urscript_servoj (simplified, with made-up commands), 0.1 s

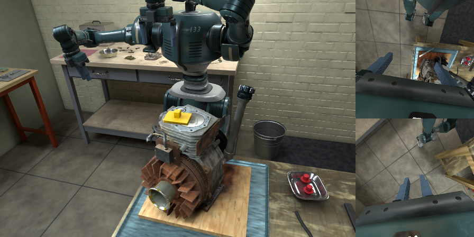R joints 38 81 -22 113 -78 114 -135, 320 -398 276, -20 11 -97, 24 97 6, 26. L joints 121 11 -75 100 -55 103 -82, 288 -21 453, 0 0 -100, 0 100 0, 110. Torso joints 463. Base. Camera 1128 456 697, -77 -38 -52, -42 91 -5
right: servoj([0.6705, 1.4221, -0.3917, 1.9716, -1.3598, 1.9971, -2.3580])
right: rq_move(194)
left: servoj([2.1158, 0.1925, -1.3023, 1.7513, -0.9607, 1.7978, -1.4332])
left: rq_move(0)
set_torso([0.463])
set_base([0.000, 0.000, 0.0000])

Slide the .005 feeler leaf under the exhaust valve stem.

right: servoj([0.8265, 1.2852, -0.6027, 1.9820, -1.3784, 1.9851, -2.1769])
left: servoj([2.1159, 0.1919, -1.3022, 1.7498, -0.9605, 1.7983, -1.4341])
